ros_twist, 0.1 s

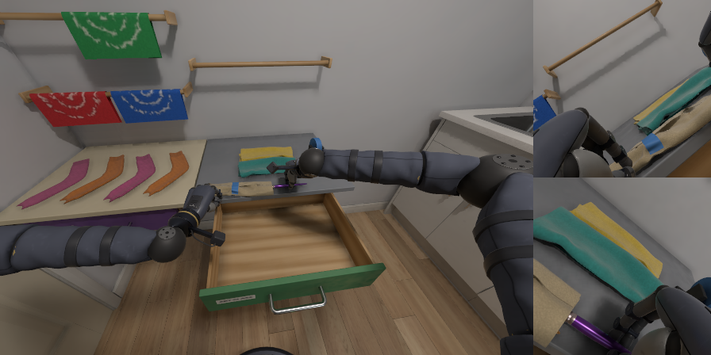R 635 -88 821, 12 2 -99, 99 11 12, 6, tips 15 36 124, 24 57 125, 6 57 125, -10 43 56, -22 42 51. L 541 155 837, 65 -16 -74, -74 10 -67, 0, tips 15 -43 124, 17 -54 126, 6 -43 69, -10 -41 61, -21 -40 55. Base. Head 0 39. Camera 136 0 1257, 78 0 -63, 0 -100 0

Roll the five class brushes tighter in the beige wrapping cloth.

right_twist: {linear: {x: -0.005, y: 0.018, z: -0.001}, angular: {x: 0.00, y: 0.00, z: 0.00}}
right_gripper: {position: 0.000}
right_thumb: {thumb_x: 0.000, thumb_y: 0.000, thumb_z: 0.000}
right_index: {index_x: 0.000, index_y: 0.000, index_z: 0.000}
right_middle: {middle_x: 0.000, middle_y: 0.000, middle_z: 0.000}
right_ring: {ring_x: 0.000, ring_y: 0.000, ring_z: 0.000}
right_little: {little_x: 0.000, little_y: 0.000, little_z: 0.000}
left_twist: {linear: {x: 0.000, y: 0.000, z: 0.000}, angular: {x: 0.00, y: 0.00, z: 0.00}}
left_gripper: {position: 0.000}
left_thumb: {thumb_x: 0.000, thumb_y: 0.000, thumb_z: 0.000}
left_index: {index_x: 0.000, index_y: 0.000, index_z: 0.000}
left_middle: {middle_x: 0.000, middle_y: 0.000, middle_z: 0.000}
left_ring: {ring_x: 0.000, ring_y: 0.000, ring_z: 0.000}
left_little: {little_x: 0.000, little_y: 0.000, little_z: 0.000}
cmd_vel: {linear: {x: 0.000, y: 0.000}, angular: {z: 0.00}}
head: {pan: 0.00, tilt: 0.00}
